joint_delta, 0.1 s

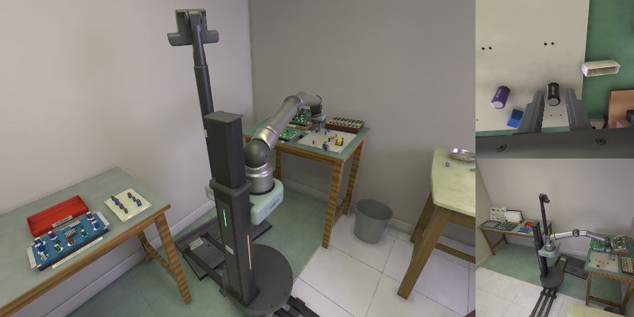R joints -5 66 -3 40 1 57 3, 822 56 26, 29 0 -96, -1 100 0, 26. Torso joints 466. Base. Camera -602 -510 607, 63 61 -47, 66 -75 -8

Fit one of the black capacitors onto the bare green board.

R500502500502500497500500 B500500500
